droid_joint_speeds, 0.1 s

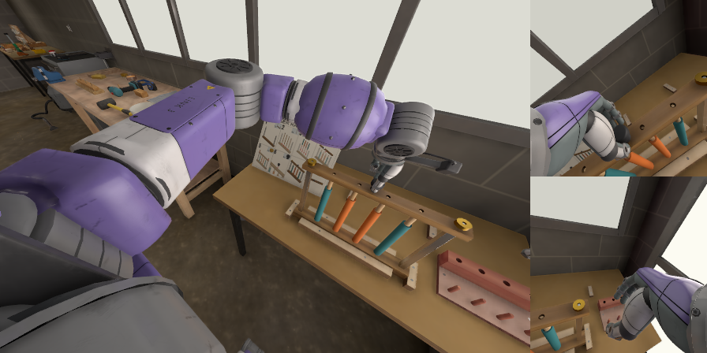R joints 127 65 -117 126 57 -75 112, 465 -252 376, 19 23 -95, 76 -64 0, 44, tips 15 17 124, 24 76 125, 6 76 126, -10 40 66. L joints 104 22 -98 95 56 -72 78, 533 1 322, -1 0 -100, -100 5 1, 35, tips 15 -22 124, 24 -72 125, 6 -72 125, -10 -40 66. Torso joints 526. Base. Head 37 44. Camera 86 49 665, 58 43 -70, 60 -80 0

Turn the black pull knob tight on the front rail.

[-0.03, 0.00, -0.02, -0.02, -0.01, 0.03, 0.00, 0.53, 0.000, 0.000, 0.000, 0.000, 0.000, 0.000, 0.000, 0.000, 0.000, 0.000, 0.000, 0.000, -0.01, -0.71, -0.06, -0.72, 0.24, -1.15, 1.55, 0.63, 0.000, 0.000, 0.000, 0.000, 0.000, 0.000, 0.000, 0.000, 0.000, 0.000, 0.000, 0.000, 0.006, 0.000, 0.000, 0.00, 0.00, 0.00]
